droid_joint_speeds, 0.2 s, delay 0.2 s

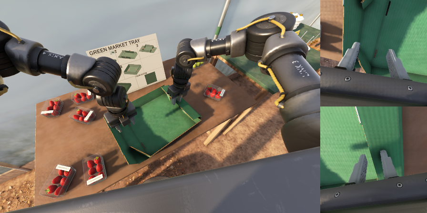R joints 94 22 -115 93 -65 5 -44, 532 -179 93, -3 4 -100, 42 -91 -5, 28. L joints 99 11 -112 120 -68 -2 42, 408 88 134, 1 0 -100, 42 -91 0, 55. Torso joints 822. Base. Camera 120 -13 657, 57 -10 -82, -18 -98 0

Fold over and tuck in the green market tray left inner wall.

[0.00, 0.00, 0.00, 0.00, 0.00, 0.00, -0.01, 0.74, -0.25, 0.14, -0.15, 0.05, 0.03, -0.34, -0.12, 0.50, -0.001, 0.000, 0.000, 0.00]
